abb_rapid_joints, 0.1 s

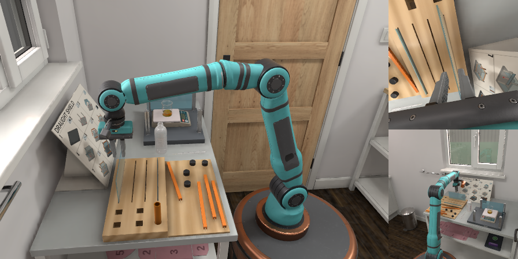R joints -33 14 83 0 83 98, 684 405 955, 0 0 -100, 90 43 0, 20. Base. Camera 154 1159 1572, 27 -82 -50, -95 -33 2
MoveAbsJ [-33.1,14.3,82.8,-0.2,82.8,97.8], vmax, fine, tool0;
g_MoveTo 20.4;
Set_base [0.0,0.0,0.0];

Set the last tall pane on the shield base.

MoveAbsJ [-33.1,14.4,83.6,-0.2,81.9,97.8], vmax, fine, tool0;
Set_base [-0.2,0.1,0.0];
